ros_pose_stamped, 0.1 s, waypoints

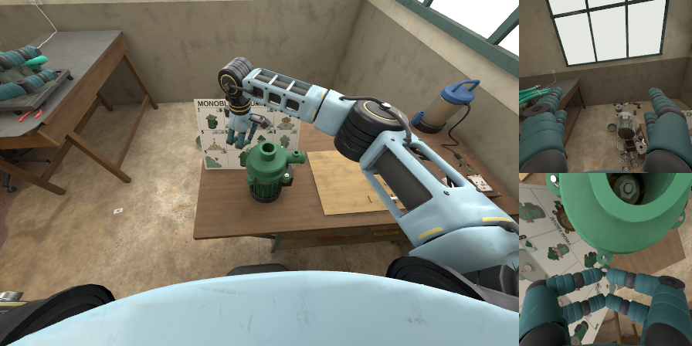R 533 18 231, 0 0 -100, -86 51 0, 3, tips 19 -11 109, 19 9 107, -19 6 108, -19 -6 108. L 477 426 527, 100 4 -7, 3 -99 -14, 112, tips 19 66 131, 19 -66 131, -19 -66 131, -19 66 131. Base. Camera 123 -3 676, 53 -4 -84, -8 -100 0
right_pose: {position: {x: 0.5331, y: 0.0178, z: 0.2315}, orientation: {x: -0.494, y: 0.869, z: -0.001, w: 0.001}}
right_gripper: {position: 0.0032}
right_thumb: {thumb_x: 0.0186, thumb_y: -0.0108, thumb_z: 0.1090}
right_index: {index_x: 0.0186, index_y: 0.0086, index_z: 0.1073}
right_middle: {middle_x: -0.0186, middle_y: 0.0060, middle_z: 0.1081}
right_ring: {ring_x: -0.0186, ring_y: -0.0064, ring_z: 0.1078}
left_pose: {position: {x: 0.4772, y: 0.4263, z: 0.5272}, orientation: {x: -0.731, y: 0.036, z: -0.678, w: 0.061}}
left_gripper: {position: 0.1117}
left_thumb: {thumb_x: 0.0186, thumb_y: 0.0661, thumb_z: 0.1310}
left_index: {index_x: 0.0186, index_y: -0.0661, index_z: 0.1310}
left_middle: {middle_x: -0.0186, middle_y: -0.0661, middle_z: 0.1310}
left_ring: {ring_x: -0.0186, ring_y: 0.0661, ring_z: 0.1310}
base: {forward: 0.0000, left: 0.0000, turn_left: 0.000}

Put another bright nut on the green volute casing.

right_pose: {position: {x: 0.5327, y: 0.0172, z: 0.2105}, orientation: {x: -0.498, y: 0.866, z: -0.034, w: 0.017}}
right_gripper: {position: 0.0000}
right_thumb: {thumb_x: 0.0186, thumb_y: -0.0078, thumb_z: 0.1070}
right_index: {index_x: 0.0186, index_y: 0.0066, index_z: 0.1063}
right_middle: {middle_x: -0.0186, middle_y: 0.0038, middle_z: 0.1058}
right_ring: {ring_x: -0.0186, ring_y: -0.0038, ring_z: 0.1060}
left_pose: {position: {x: 0.4771, y: 0.4260, z: 0.5274}, orientation: {x: -0.731, y: 0.036, z: -0.678, w: 0.062}}
left_index: {index_x: 0.0186, index_y: -0.0662, index_z: 0.1310}
left_middle: {middle_x: -0.0186, middle_y: -0.0662, middle_z: 0.1310}
base: {forward: 0.0004, left: 0.0008, turn_left: -0.001}
